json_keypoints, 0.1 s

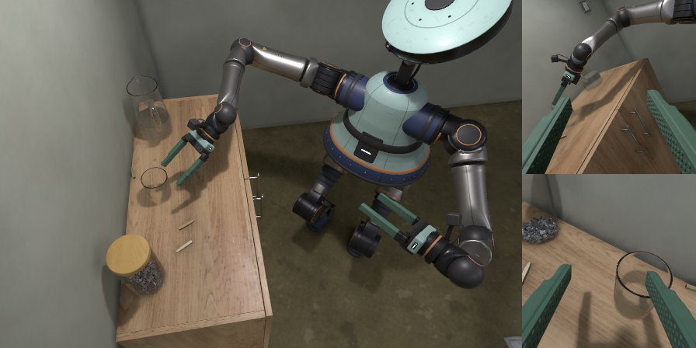R 614 -417 134, 85 -22 -49, -26 -97 -1, 79. L 439 113 239, -23 -97 -7, -88 24 -40, 80. Camera 938 129 917, -49 -34 -80, -59 81 1
{"right": {"points": [512.5, -390.3, 192.6, 626.5, -368.9, 134.5, 601.3, -464.3, 133.9]}, "left": {"points": [466.7, 229.3, 247.4, 394.7, 124.8, 219.1, 483.2, 100.9, 259.1]}}

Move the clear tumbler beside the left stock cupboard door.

{"right": {"points": [490.3, -427.5, 185.3, 599.1, -400.2, 119.5, 577.3, -497.8, 119.0]}, "left": {"points": [466.6, 229.2, 247.6, 394.7, 124.7, 219.2, 483.1, 100.8, 259.3]}}
